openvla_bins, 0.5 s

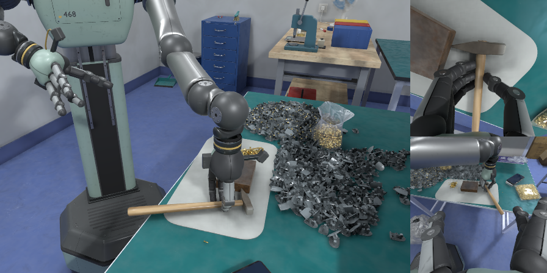R -263 -105 725, 85 51 10, -14 40 -90, 126, tips 0 -75 145, 23 103 129, 0 73 147, -23 103 129. L 45 152 731, -2 88 48, 14 48 -87, 12, tips 0 17 144, 23 -13 147, 0 -13 146, -23 -13 146. Camera 501, 1 -88 -47

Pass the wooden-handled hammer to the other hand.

186 169 119 137 114 128 200 128 141 128 128 128 128 128 114 128 128 128 128 129 99 114 128 129 129 0 128 128 128 128 128 128 128 128 128 128 128 128
